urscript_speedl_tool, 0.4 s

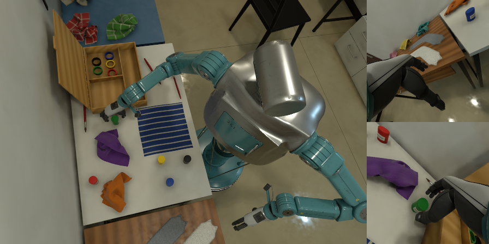R -187 1215 484, 0 100 0, -97 0 -24, 62, tips 15 9 124, 21 85 126, 4 85 125. L 420 1182 26, 0 100 1, 84 -1 54, 96, tips 15 12 123, 21 -106 124, 4 -106 125. Base. Camera 1275, 11 92 36, 99 -12 0

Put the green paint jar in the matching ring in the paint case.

speedl(in_tool([0.001, 0.000, 0.044, 0.00, 0.00, 0.00]), a=5) # right
rq_move(92) # right
set_thumb([0.000, 0.000, 0.000]) # right
set_index([0.000, 0.000, 0.000]) # right
set_middle([0.000, 0.000, 0.000]) # right
speedl(in_tool([0.000, 0.000, 0.000, 0.00, 0.00, 0.00]), a=5) # left
rq_move(0) # left
set_thumb([0.000, 0.000, 0.000]) # left
set_index([0.000, 0.000, 0.000]) # left
set_middle([0.000, 0.000, 0.000]) # left
set_base([0.000, 0.000, 0.000])
